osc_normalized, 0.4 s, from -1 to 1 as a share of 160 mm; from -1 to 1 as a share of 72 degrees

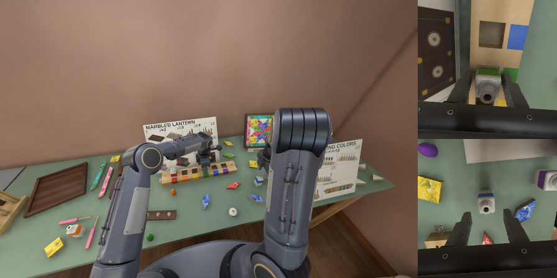R 405 -380 114, 0 0 -100, -100 0 0, 47. L 545 -97 51, 0 0 -100, -100 0 0, 45. Base. Camera 55 -19 734, 72 -16 -67, -21 -98 0

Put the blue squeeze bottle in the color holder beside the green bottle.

[0.001, 0.001, -0.068, 0.000, 0.000, 0.000, 0.14, 0.000, 0.000, 0.000, 0.000, 0.000, 0.000, 0.14, 0.000, 0.000, 0.000]
